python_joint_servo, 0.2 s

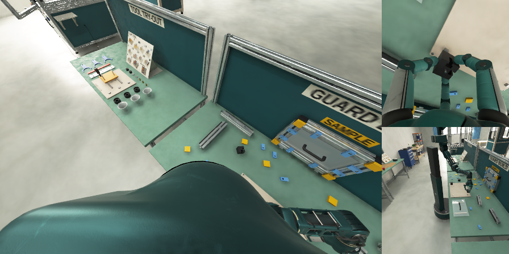R joints 80 37 57 -28 -64 -134, 126 -550 95, 0 0 -100, 51 86 0, 40, tips 0 -26 151, 25 15 152, -26 15 152. Torso joints 811. Base. Camera 97 15 841, 52 12 -85, 22 -97 0
arm.servo_j([1.403, 0.644, 0.995, -0.482, -1.122, -2.340])
arm.gripper.move(0.040)
arm.move_thumb(0.000, -0.026, 0.151)
arm.move_index(0.025, 0.015, 0.152)
arm.move_middle(-0.026, 0.015, 0.152)
torso.move(0.811)
base.move(0.000, 0.000, 0.000)

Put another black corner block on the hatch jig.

arm.servo_j([1.408, 0.638, 0.902, -0.518, -1.020, -2.282])
arm.gripper.move(0.025)
arm.move_thumb(0.000, -0.022, 0.150)
arm.move_index(0.009, 0.012, 0.147)
arm.move_middle(-0.010, 0.011, 0.147)
base.move(0.000, 0.000, 0.001)
